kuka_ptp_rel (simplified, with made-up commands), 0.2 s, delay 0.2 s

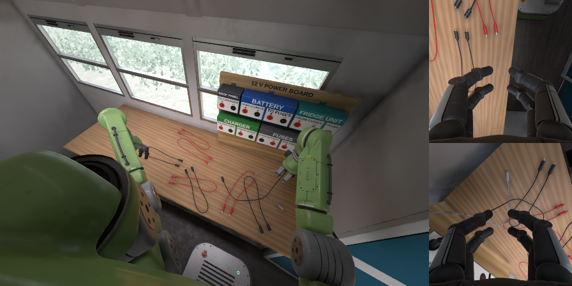R joints -8 -13 90 33 128 136 -9, 526 -135 219, 6 -1 -100, -83 56 -5, 25, tips 18 -21 147, 18 21 147, -18 21 147, -18 -21 147. L joints 53 -17 84 50 69 -159 17, 326 526 222, 0 0 -100, -100 -2 0, 26, tips 18 21 147, 18 -21 147, -18 -21 147, -18 21 147. Torso joints 738. Base. Camera 104 33 820, 59 26 -76, 40 -92 0

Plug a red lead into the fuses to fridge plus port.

R: PTP_REL {A1 -3.19, A2 -5.15, A3 2.01, A4 1.52, A5 1.63, A6 -2.89, A7 -10.68}
R: GRIP(25.7)
L: PTP_REL {A1 -0.05, A2 0.08, A3 -0.06, A4 -0.04, A5 -0.04, A6 0.02, A7 0.02}
L: GRIP(25.7)
